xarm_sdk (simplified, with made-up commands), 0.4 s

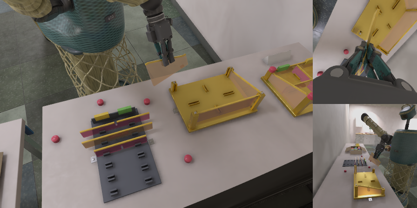R 574 -25 195, 43 -7 -90, 89 -12 44, 4. Base. Camera 953 -491 736, -40 42 -82, 74 68 -1
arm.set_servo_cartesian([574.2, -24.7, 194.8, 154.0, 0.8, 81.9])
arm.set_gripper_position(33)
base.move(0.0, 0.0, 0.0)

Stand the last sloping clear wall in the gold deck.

arm.set_servo_cartesian([620.7, -37.6, 211.5, 164.4, 1.1, 96.7])
arm.set_gripper_position(0)
